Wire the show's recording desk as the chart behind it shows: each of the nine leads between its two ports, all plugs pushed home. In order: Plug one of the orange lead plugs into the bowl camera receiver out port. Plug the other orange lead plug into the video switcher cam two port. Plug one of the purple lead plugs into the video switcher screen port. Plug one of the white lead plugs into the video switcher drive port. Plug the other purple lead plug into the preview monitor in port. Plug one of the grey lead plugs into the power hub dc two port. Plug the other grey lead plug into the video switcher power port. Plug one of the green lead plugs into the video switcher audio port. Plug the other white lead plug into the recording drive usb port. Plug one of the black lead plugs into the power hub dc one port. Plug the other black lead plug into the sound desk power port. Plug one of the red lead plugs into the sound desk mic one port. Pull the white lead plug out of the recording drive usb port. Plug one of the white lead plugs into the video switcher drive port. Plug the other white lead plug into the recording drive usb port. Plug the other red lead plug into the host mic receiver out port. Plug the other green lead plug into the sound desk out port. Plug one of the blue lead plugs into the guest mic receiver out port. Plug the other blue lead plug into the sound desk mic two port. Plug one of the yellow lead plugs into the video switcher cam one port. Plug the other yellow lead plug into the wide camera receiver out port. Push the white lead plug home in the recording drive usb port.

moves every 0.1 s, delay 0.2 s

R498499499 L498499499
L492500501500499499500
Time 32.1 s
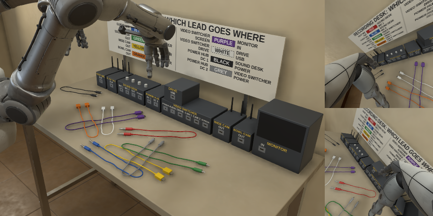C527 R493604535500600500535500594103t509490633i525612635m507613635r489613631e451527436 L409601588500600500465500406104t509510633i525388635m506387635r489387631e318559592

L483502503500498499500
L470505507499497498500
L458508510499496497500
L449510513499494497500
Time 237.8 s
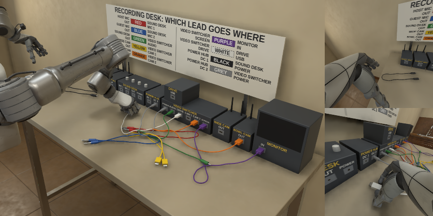C527 R462686606517591538592500460009t517533622i518568624m507547580r489543571e454588535 L346629646542591498494500400104t509510633i525388635m506387635r489387631e243567591

Rt501504500
Rt500499500i500501500
R500502499t500507498i500494497m500500498r500500499
Rt501514495i502486493m500500496r500500497
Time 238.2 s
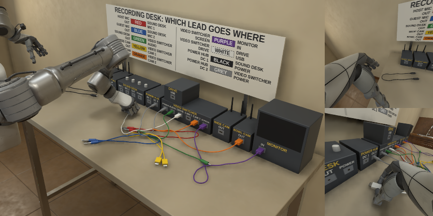C527 R462686606517591538592500460005t517535622i519565623m507547580r489543571e454588535 L346629646542591498494500400104t509510633i525388635m506387635r489387631e243567591

Rt502520493i504481490
Rt502519493m500500497r500500497
Rt502519493i504483491m500500497r500500497
Rt502519493m500500497r500500497
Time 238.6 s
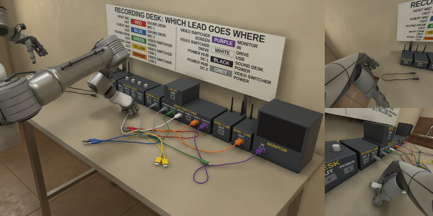C527 R462686606517591538592500460003t517536621i519564622m507547576r489543568e454589535 L346629646542591498494500400104t509510633i525388635m506387635r489387631e243567591

Rt501519493m500500497r500500497
Rt501518494m500500497r500501497
Rt502518494i500482491m500500497r500501497
Rt502518494m500500497r500501497
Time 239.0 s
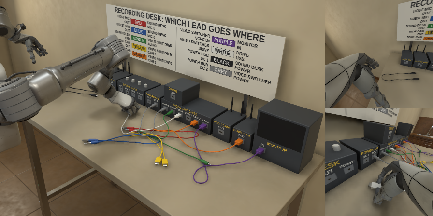C527 R462687606517591538592500460002t518537621i523564622m507547572r489544564e454589535 L346629646542591498494500400104t509510633i525388635m506387635r489387631e243567591

R500495498t502518493m500500497r500501498
R500488498t502519493m500501498
R500476499t502516494i503486493m500501498r500501499
R500466498t501510497i501491496m500501498r500501499
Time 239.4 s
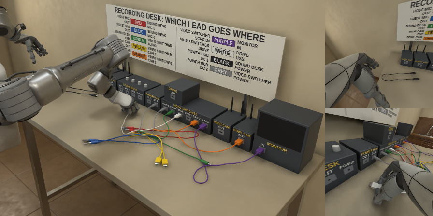C527 R462685606517591538592500460003t517536621i519564623m507548569r489545561e455587534 L347629646542591498494500400104t509510633i525388635m506387635r489387631e243567591

R501460493500501500500t501507498i501493497r500501499
R503458485500503500500
R506457476500505500500t501509497i501492496
R508457468500507501500t501512496i502489495m500500501
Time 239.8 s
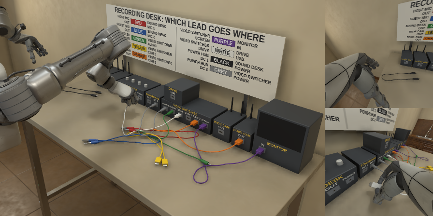C527 R463670603518591538591500458004t517536622i519564623m507549567r489546560e457576530 L346629646542591498494500400104t509510633i525388635m506387635r489387631e243567591

R512459463500508501500t502514495i503487494
R515462460500509500500t502516494i503485492
R521469459499508500500t502518493i503483491e514474470
R528476458499507500500t502519492i502482490
